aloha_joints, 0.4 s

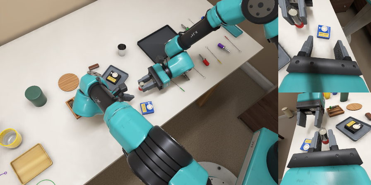R joints 13 53 99 95 56 20, 649 -130 67, 51 84 -18, 86 -51 0, 23. L joints -12 70 60 29 88 52, 642 -27 60, -63 -57 -53, -68 73 1, 63. Camera 481 272 872, 18 -41 -90, -86 -51 5
[-0.213, 1.222, 1.039, 0.503, 1.544, 0.912, 0.67, 0.230, 0.929, 1.724, 1.661, 0.983, 0.353, 0.24]

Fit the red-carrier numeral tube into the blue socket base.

[-0.213, 1.222, 1.039, 0.503, 1.544, 0.912, 0.67, 0.199, 0.940, 1.878, 1.782, 0.999, 0.161, 0.00]
